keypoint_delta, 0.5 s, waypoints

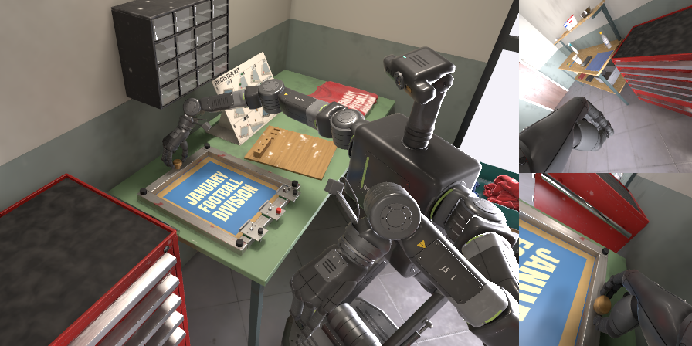R -275 916 1225, 1 100 1, -74 1 -67, 38, tips 15 20 125, 24 73 126, 6 74 126, -10 40 66, -21 39 59. L 108 574 374, 0 100 0, 87 0 49, 0, tips 13 -49 121, 21 -45 123, 5 -50 125, -12 -51 122, -28 -88 110. Base. Camera 975, 3 61 79, 100 -5 0

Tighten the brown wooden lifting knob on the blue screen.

R501501499487500513506499485t500500500i500500500m500500500r500500500l500500500 L499500499504501503496501499t508467477i498518490m500512494r500500500l500501501 B500500500
